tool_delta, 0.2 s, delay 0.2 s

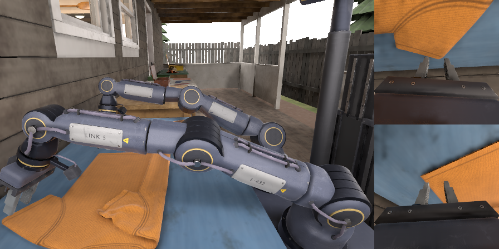R -319 320 815, -10 95 -29, 94 -1 -34, 32. L -397 320 460, -49 87 3, -14 -5 -99, 34. Base. Camera 363, 0 28 96, 100 2 0

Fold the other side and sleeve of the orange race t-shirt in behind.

R496487512502495505500 L492502518495494480500 B500500500
